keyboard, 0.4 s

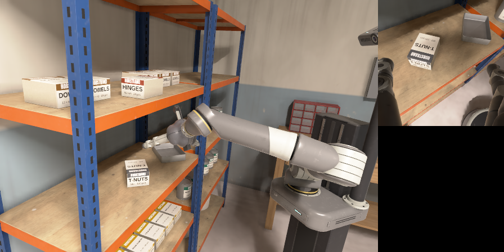R -62 346 921, -43 55 71, 85 -1 52, 152, tips 0 -92 176, 30 125 157, 0 90 178, -30 124 157. Camera 592, 2 29 96, 100 -6 0

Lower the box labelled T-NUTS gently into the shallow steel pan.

> a67 f68 w47 i1 e9 j1
